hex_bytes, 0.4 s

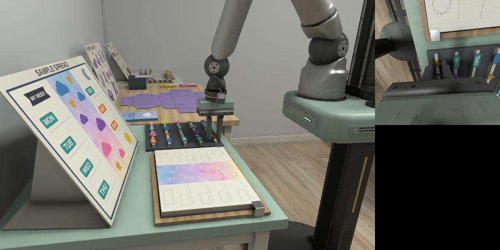R 90 324 832, 0 100 0, -99 0 -15, 21. Base. Camera 356, 0 33 94, 100 -1 0

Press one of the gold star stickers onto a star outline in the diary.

8197F876E800800800D86800800800
